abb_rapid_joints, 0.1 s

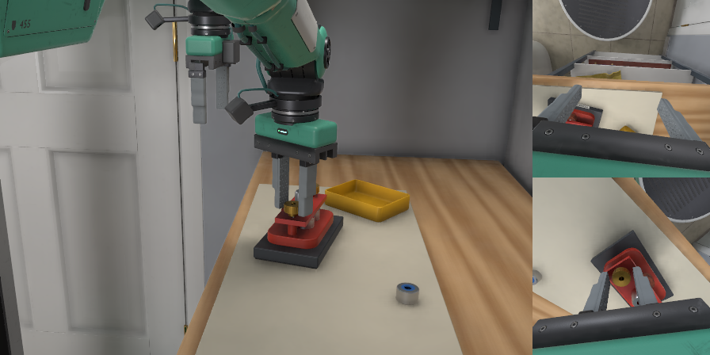R joints 84 18 -111 104 -103 69 -150, 485 -13 90, 1 0 -100, -86 52 0, 34. L joints 112 29 -136 144 73 -55 112, 313 151 181, 0 0 -100, 0 100 0, 110. Torso joints 727. Camera 621 -777 382, -21 93 -31, 97 23 1
T_ROB_R: MoveAbsJ [83.6,18.2,-111.5,103.6,-102.8,68.8,-149.9], vmax, fine, tool0;
T_ROB_R: g_MoveTo 34.1;
T_ROB_L: MoveAbsJ [112.4,29.2,-135.5,144.2,73.2,-54.6,112.4], vmax, fine, tool0;
T_ROB_L: g_MoveTo 110.0;
Set_torso [727.3];

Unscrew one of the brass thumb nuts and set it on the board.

T_ROB_R: MoveAbsJ [81.7,18.7,-109.3,103.4,-103.9,70.8,-123.7], vmax, fine, tool0;
